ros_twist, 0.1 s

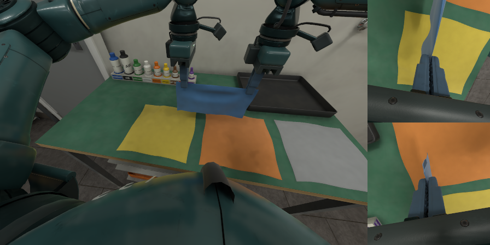R 454 -115 180, 0 0 -100, -100 -1 0, 2. L 450 83 180, -2 -1 -100, -100 0 2, 2. Base. Head 12 49. Camera 106 15 389, 65 13 -75, 20 -98 0

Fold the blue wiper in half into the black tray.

right_twist: {linear: {x: 0.000, y: 0.000, z: 0.000}, angular: {x: 0.00, y: 0.00, z: 0.00}}
right_gripper: {position: 0.001}
left_twist: {linear: {x: 0.000, y: 0.000, z: 0.000}, angular: {x: 0.00, y: 0.00, z: 0.00}}
left_gripper: {position: 0.002}
cmd_vel: {linear: {x: 0.018, y: -0.177}, angular: {z: -0.01}}
head: {pan: 0.00, tilt: 0.00}
